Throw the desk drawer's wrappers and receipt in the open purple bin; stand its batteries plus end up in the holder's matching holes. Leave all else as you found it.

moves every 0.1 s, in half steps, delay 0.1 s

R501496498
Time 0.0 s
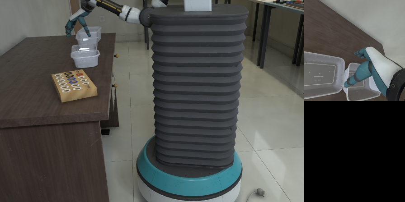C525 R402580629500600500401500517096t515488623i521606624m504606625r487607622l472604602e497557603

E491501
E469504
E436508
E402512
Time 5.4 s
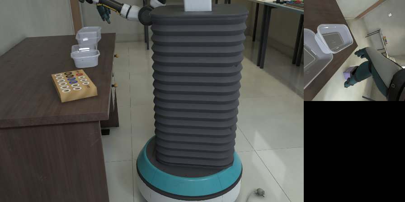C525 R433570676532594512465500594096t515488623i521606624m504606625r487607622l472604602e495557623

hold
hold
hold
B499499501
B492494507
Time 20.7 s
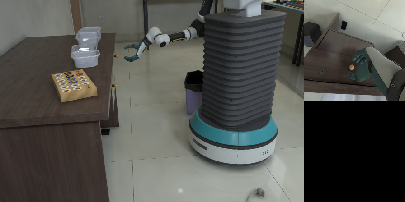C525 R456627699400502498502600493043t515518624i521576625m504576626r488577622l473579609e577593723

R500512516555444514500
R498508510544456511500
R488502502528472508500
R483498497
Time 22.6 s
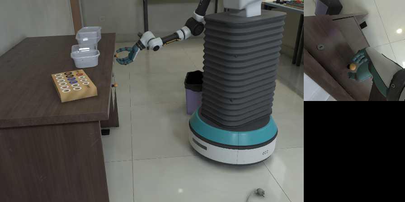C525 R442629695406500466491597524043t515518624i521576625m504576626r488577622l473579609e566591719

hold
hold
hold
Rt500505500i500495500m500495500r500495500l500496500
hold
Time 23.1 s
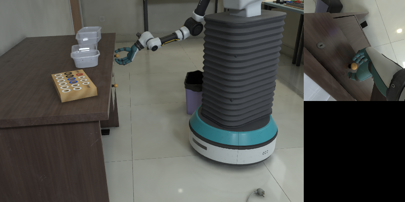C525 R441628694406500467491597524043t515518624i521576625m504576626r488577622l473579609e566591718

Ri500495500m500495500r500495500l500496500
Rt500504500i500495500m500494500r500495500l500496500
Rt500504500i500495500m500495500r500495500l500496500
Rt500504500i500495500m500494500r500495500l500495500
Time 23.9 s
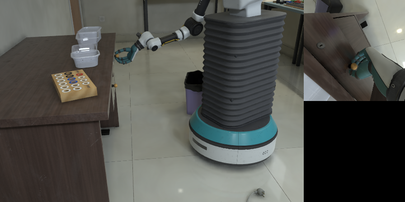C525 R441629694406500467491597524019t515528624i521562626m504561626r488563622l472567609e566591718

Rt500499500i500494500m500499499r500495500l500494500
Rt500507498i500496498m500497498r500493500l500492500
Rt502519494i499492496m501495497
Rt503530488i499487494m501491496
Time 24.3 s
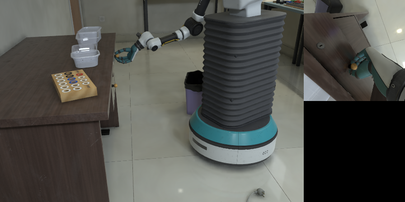C525 R441629694406500467491597524015t515529624i521559625m504560626r488556622l472558610e566591718

Rt503527490i499486495
Rt503527489i499484494m500490496
Rt502526489
hold
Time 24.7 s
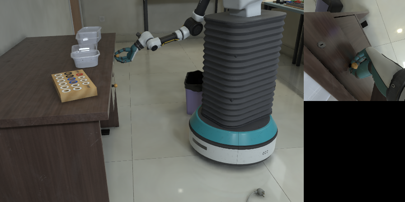C525 R441628694406499466491597524011t516533623i520559625m503559626r488554622l472556609e565591718

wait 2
R506500501
R510500500
R512500502
R516500502
R516500502
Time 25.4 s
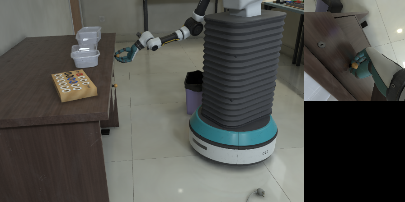C525 R442628694406499466491597524011t516534623i520559625m503559626r488554622l472556609e566591719

R520500501
R523500503
R525500502
R527500502
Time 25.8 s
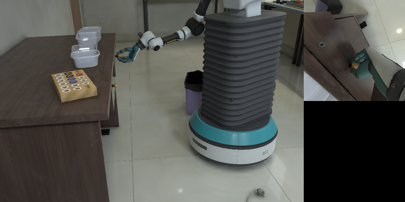C525 R445628695406500467491597524011t516534623i520559625m503559626r488554622l472556609e569591720

R529500502
R531500503
R535500503t501525490m501490495
R537500502
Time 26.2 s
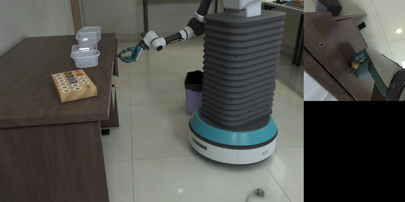C525 R450628695406500467491597524011t516533623i520559625m503559626r488554622l472556609e573592723

R539500504
R541500504
R543500503
R547500503
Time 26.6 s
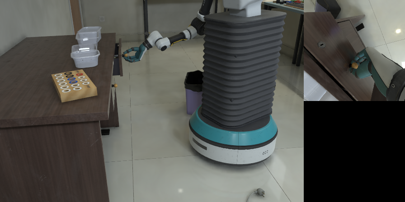C525 R457628696406500467491597524011t515533623i520559625m503559626r488554622l472556609e579592726

R549500505
R551500504
R553500504
R555500504
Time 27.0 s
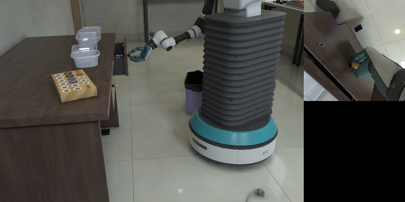C525 R465628696406500467491597524011t515533623i520559625m503559625r488554622l472556609e586591729

R557500505
R559500505
R561500505
R561500505
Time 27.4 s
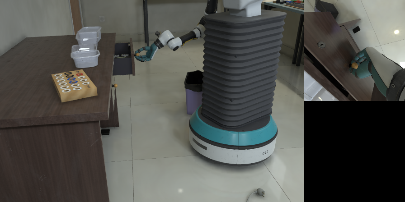C525 R475628697406500467491597524011t515533623i520559625m503559625r488554622l472556609e595590733

R561500503
R559500503
R559500503
R559500503
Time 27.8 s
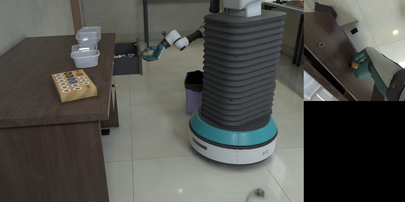C525 R487628698406500467491597524011t516533623i520559625m503559625r488554622l472556609e604587736

R559500503
R557500503
R555500504t500524490
R551500502
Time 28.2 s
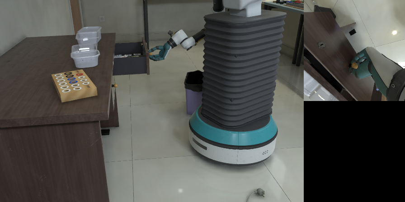C525 R497628699406500467491597524011t515533623i520559625m503559625r488554622l472556609e612584738

R549500503
R547500501
R545500501
R541500502
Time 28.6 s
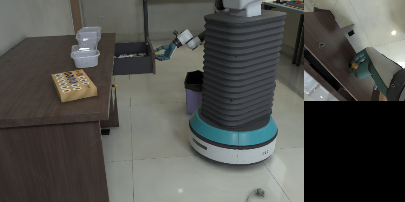C525 R504628700406500467491597524011t515533623i520559625m503559625r488554622l472556609e619581739

R538500500
R536500500
R535500501
R532500499
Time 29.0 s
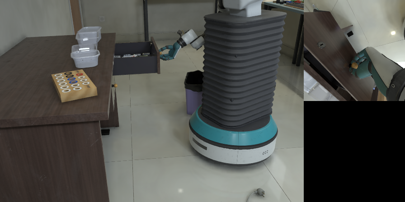C525 R510628700406500467491597524011t515533623i520559625m503559625r488554622l472556609e624578740

R528500500
R526500500
R522500499
R520500499
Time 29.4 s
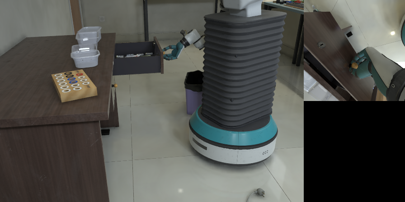C525 R515628701406500467491597524011t516533623i520559625m503559625r488554622l472556609e627576741

R518500499
R518500499
R514500498
R512500498
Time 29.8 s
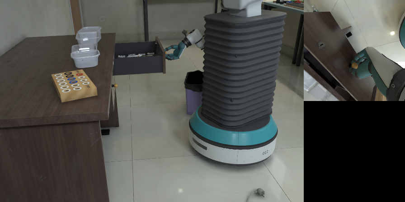C525 R518628701406499467491597524011t515533623i520559625m503559625r488554622l472556609e629575742

hold
R508500497t499524490i500484493m501490495
hold
hold
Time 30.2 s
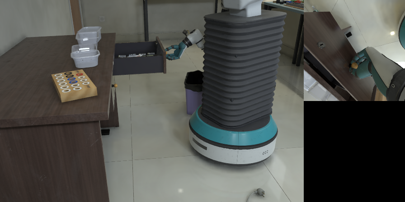C525 R518628701406499467491597524010t516533623i522559625m504558625r488554622l472556609e629574741

hold
R506500499
Rt498519493i498489495m501493496
R504500497t499506498i499496499m500497499
R503498495t500499500i500501500m500501500r500501500l500501500
Rt500497500i501503500m500503500r500504500l500504500
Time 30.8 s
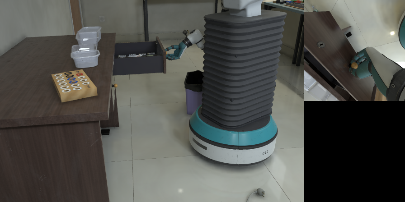C525 R518628701406500467491597524013t516532624i522560625m503559625r488554622l472557609e629575741

Rt500496500i501505500m500505500r500506500l500506500
Rt499484500i500517500m500517499r500518500l500519500
R502498500t499479501i499526500m500522500r500523500l500525500
R507498503i498518500l500517500
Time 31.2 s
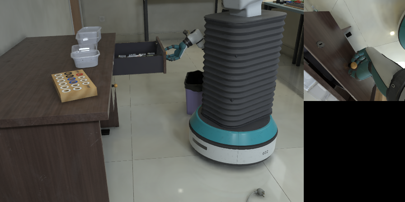C525 R519628700406500466491597524044t515517624i523578626m503575625r488572622l472576610e630574741

R515498504t500492500i498507500m500509500r500513500l501508499
R523498507l501505499
R530496508
R532498511
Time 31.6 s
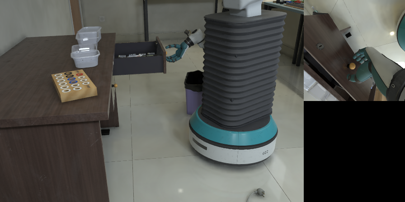C525 R523628702406500466491597524060t515509624i521585626m503584625r488584622l473587609e632571743

R534498511
R538498512
R541492514502500502500
R526460526508508511500
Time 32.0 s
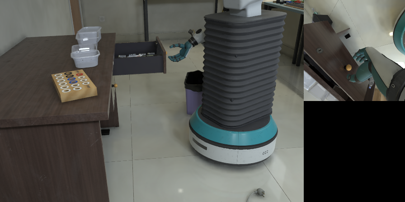C525 R530628705406500467491597524060t515509624i521585626m503584625r488584622l473587609e634566748

R504422540514518522500
R478390544511528529500
R459378539501534530500
R440374528486536528500
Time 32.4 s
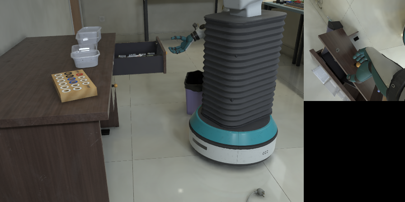C525 R526606714403483484479593531060t515509624i521585626m503584625r488584622l473587609e634560753

R422384520471536525500
R399410512460532514500
R382442506454528503500
R372478498455522487500
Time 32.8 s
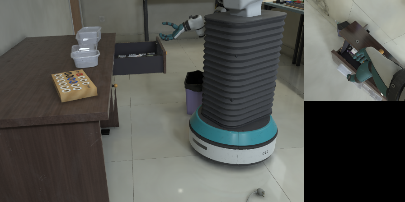C525 R506591718404475510476597511060t515509624i521585626m503584625r488584622l473587609e618566757

R371502492458516474500
R378518486464510463500
R386524481467506455500
R399522477472502450500
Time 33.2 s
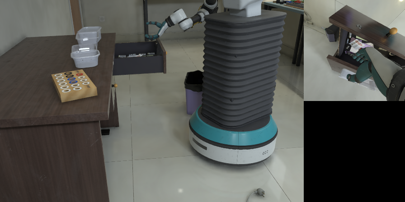C525 R483596716402503519501599488060t515509624i521585626m503584625r488584622l473587609e589571759

R411516473473498445500
R427510475475494445500
R440502477473494445500
R452494479469494446500
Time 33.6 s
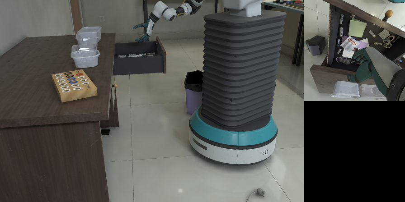C525 R469599712409540512536589473060t515509624i521585626m503584625r488585622l473587609e563560762

R462486479466494449500
R471478482462496451500
R479470485456502454500
R488464486453506457500
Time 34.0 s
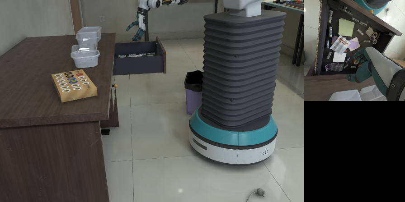C525 R464596708426568498560564453060t515509624i521585626m503584625r488585622l473587609e549545763

R494464489456508464500
R498466490461508472500
R501472494471506480500
R501480496480504487500
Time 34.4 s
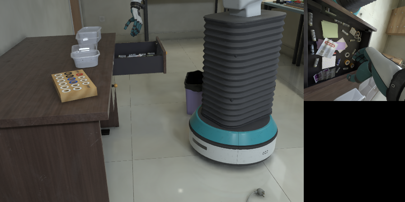C525 R463591707438577485567542438060t515509624i521585626m503584625r488585622l473587609e545536764

hold
R504496497
hold
hold
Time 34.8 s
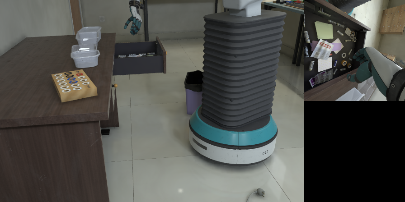C525 R463591706440578482567537436060t515509624i521585626m503584625r488585622l473587609e544535764

R504496499
hold
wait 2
Rt500498500i500502500m501497499
Rt500493501i498508501m501481492r500491498l500496501
